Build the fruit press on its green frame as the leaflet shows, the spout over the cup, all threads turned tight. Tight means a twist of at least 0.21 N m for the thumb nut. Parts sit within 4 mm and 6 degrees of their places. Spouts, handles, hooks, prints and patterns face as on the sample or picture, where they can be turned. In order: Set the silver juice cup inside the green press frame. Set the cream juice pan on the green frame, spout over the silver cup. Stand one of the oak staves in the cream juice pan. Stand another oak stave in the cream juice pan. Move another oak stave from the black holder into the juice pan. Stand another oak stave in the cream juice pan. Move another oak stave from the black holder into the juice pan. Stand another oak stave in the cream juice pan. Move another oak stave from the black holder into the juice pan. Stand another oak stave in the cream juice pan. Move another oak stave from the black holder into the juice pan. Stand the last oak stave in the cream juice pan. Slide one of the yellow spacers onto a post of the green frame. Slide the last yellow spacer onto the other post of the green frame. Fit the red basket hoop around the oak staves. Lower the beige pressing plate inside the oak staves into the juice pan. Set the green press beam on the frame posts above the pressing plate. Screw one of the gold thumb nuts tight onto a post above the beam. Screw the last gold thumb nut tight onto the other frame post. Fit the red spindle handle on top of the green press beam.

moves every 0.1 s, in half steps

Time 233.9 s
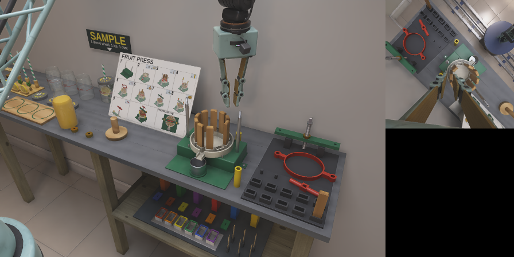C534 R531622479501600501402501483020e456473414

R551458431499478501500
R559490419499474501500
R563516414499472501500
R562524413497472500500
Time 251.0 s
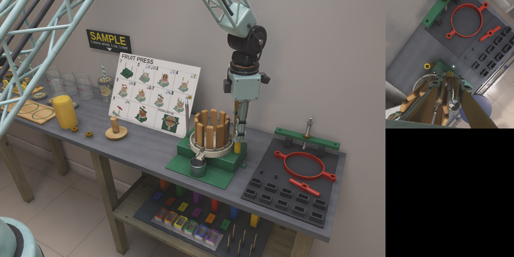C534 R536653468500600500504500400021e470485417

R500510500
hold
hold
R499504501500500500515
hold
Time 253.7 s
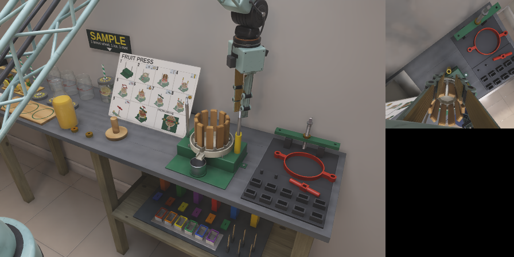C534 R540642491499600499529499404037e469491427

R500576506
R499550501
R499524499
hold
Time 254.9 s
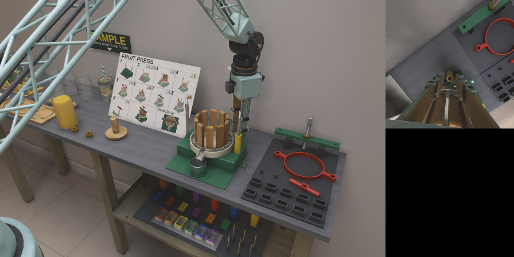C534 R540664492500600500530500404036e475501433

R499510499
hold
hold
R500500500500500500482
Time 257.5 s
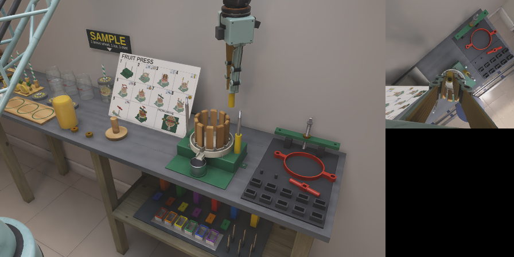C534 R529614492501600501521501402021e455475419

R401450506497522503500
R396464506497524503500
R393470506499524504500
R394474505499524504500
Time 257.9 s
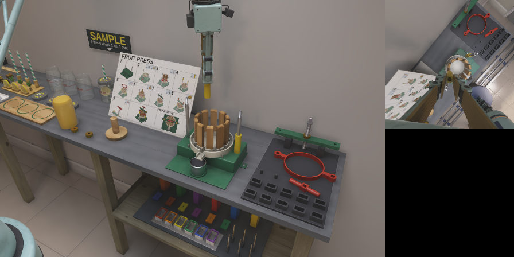C534 R506606493502600501503501400021e440465415

R400478504499522504500
R421482504499518504500
R448488502499512504500
R476500500
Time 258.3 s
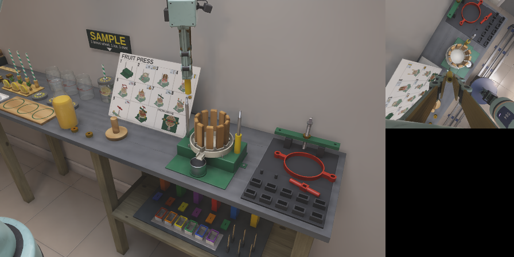C534 R491603494502600500491500400021e429459412

R492508500499502504500
hold
hold
hold
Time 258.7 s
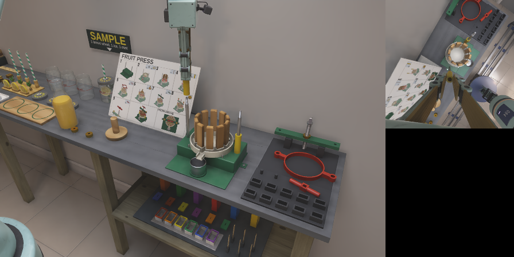C534 R491604494500600500491500400021e430459413

R500510500
R499518499503500500500
R499522501
R500520500
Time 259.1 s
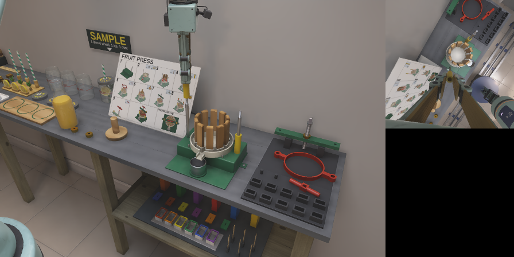C534 R490607494500600501491501400021e430460413

R500526500
R499534499
R499530501
R500522500
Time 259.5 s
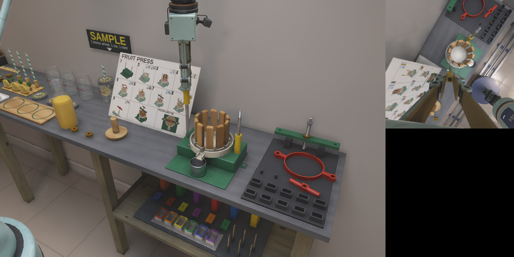C534 R490614494500600501491501400021e432462416

R500524500
R500538500
R500556500
R500566500500500500500
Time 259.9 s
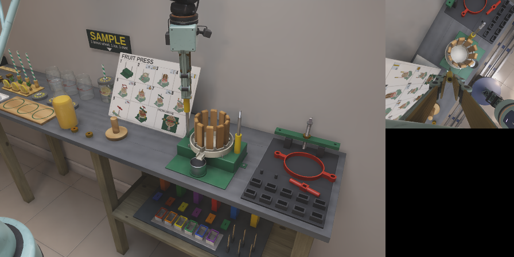C534 R490623494500600501491500400021e434465419

R500570500
R500572500
R500570500
R500570500
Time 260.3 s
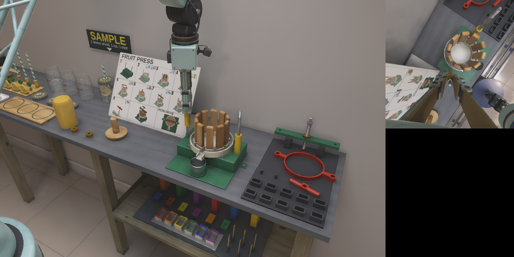C534 R490639494499600500491500400021e440471426

R499566499
R500560500
R500544500
R500528500
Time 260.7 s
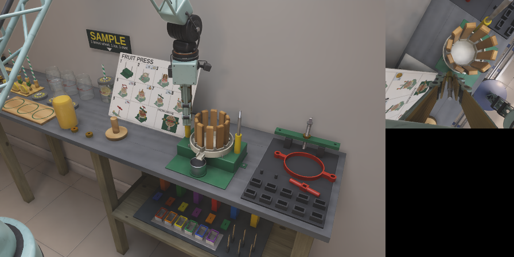C534 R490651494500600500491500400021e444477432

R499510499
hold
hold
hold
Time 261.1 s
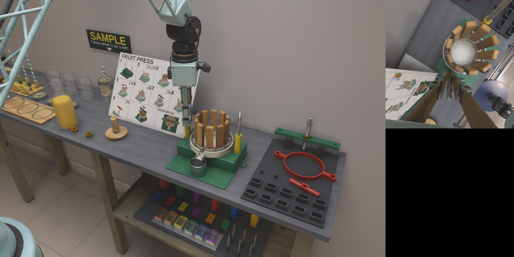C534 R490651494500600501491501400021e444477432

R500502500499500501515
hold
hold
hold
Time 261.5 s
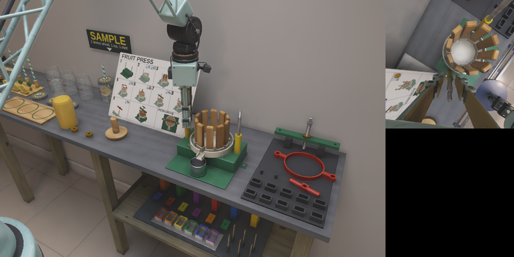C534 R490652494499600500491500400037e444478432

hold
hold
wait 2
R500478500
R500450500500500500540
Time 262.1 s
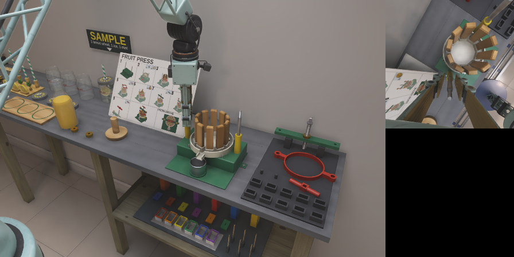C534 R490649494500600501491500400036e444477431

R500418500500500500540
R501402501500500500540
R506394500500500500540
R512394495500498500540
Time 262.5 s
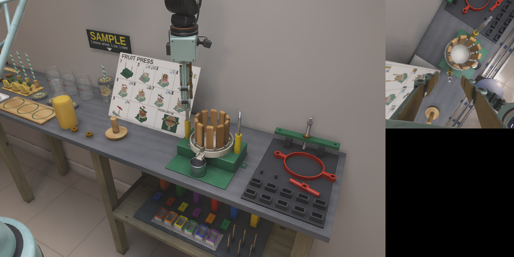C534 R491627494500600501491502400084e437467422

R535404488499496501540
R561420482499494501540
R588454474499490501540
R602484467499488501537
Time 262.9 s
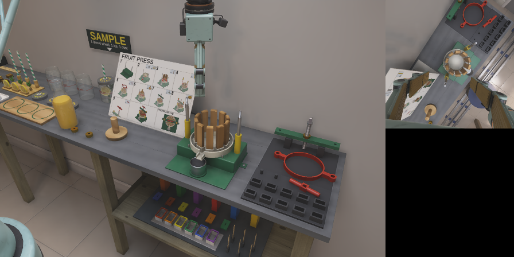C534 R505613489500600501497501400141e438464414

R607508464497488500500
R607520464499488499500
R606524466500488497500
R607524467500490497500
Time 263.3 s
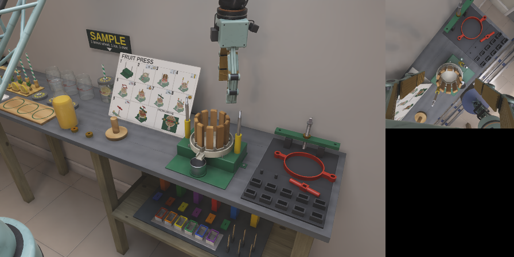C534 R528616482498600501507501400157e452470413

R607522467498490496500
R606524466498488496500
R606524466500488497500
R609524466500488497500
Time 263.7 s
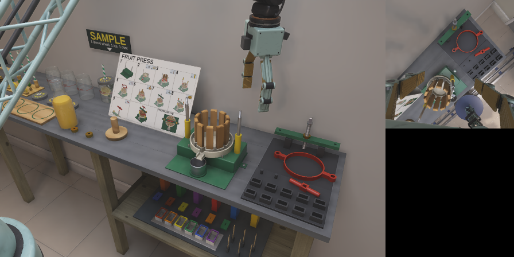C534 R551621474498600500515501401157e467479412

R607524464500488494500
R606524466500488494500
R606524466501488496500
R606528469500490497500
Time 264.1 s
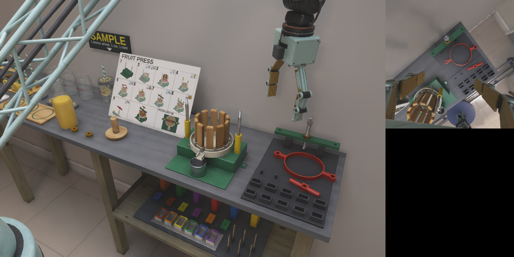C534 R573625467498600500525501403157e482491410

R602536467500490497500
R596552471500490494500
R579572474500490494500
R563590481
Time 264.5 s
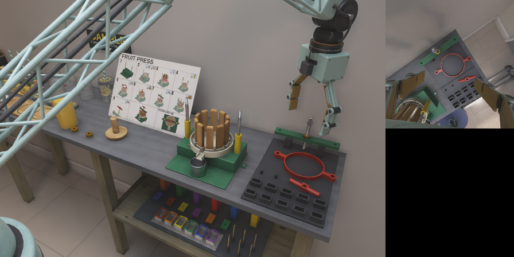C534 R592637461498600500532500405157e496506409

R540604488501496496500
R521610492
R507610498
R501604501
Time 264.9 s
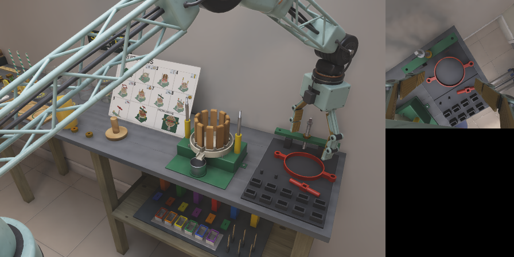C534 R596660460498600500533501406157e505520411

R499582501
R499554501
R499526501
hold
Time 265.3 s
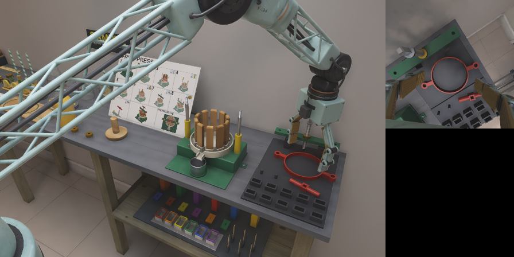C534 R596671460499600500533500406157e507526413

hold
hold
R500518500
R500534500
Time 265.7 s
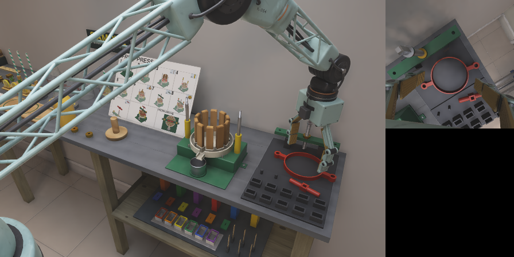C534 R596673460500600500533500406157e507526413

R500548500
R500548500
R500538500
R500524500
